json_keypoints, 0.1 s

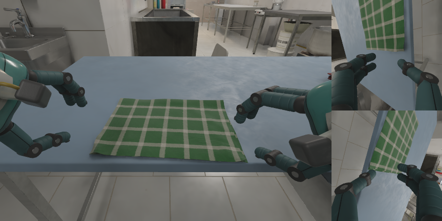R 387 -143 890, 66 28 -70, 61 34 71, 44, tips 0 -31 146, 12 30 147, -12 30 147. L 414 164 902, 62 -19 -76, -74 18 -65, 44, tips 0 31 146, 12 -30 147, -12 -30 147. Base. Head 0 34. Camera 197 0 1065, 82 0 -57, 0 -100 0
{"right": {"points": [308.6, -176.7, 973.9, 367.8, -153.5, 867.2, 407.0, -131.7, 913.0], "thumb": [0.0, -31.2, 145.7], "index": [11.5, 30.0, 146.8], "middle": [-11.5, 30.0, 146.7]}, "left": {"points": [339.0, 187.1, 992.5, 390.1, 169.7, 880.5, 437.6, 158.1, 922.6], "thumb": [0.0, 31.4, 145.8], "index": [11.5, -30.3, 146.5], "middle": [-11.5, -30.1, 146.8]}, "base": [0.0, 0.0, 0.000], "head": [0.000, 0.601]}

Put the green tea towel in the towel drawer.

{"right": {"points": [318.1, -163.7, 983.7, 370.4, -148.4, 871.6, 411.4, -117.2, 915.4], "thumb": [0.0, -32.4, 145.7], "index": [11.5, 31.1, 146.8], "middle": [-11.5, 31.9, 146.7]}, "left": {"points": [353.8, 187.7, 1003.3, 396.5, 171.2, 887.3, 447.6, 153.8, 928.3], "thumb": [0.0, 33.1, 145.8], "index": [11.5, -32.1, 146.5], "middle": [-11.5, -31.8, 146.8]}, "base": [0.1, 0.0, 0.000]}
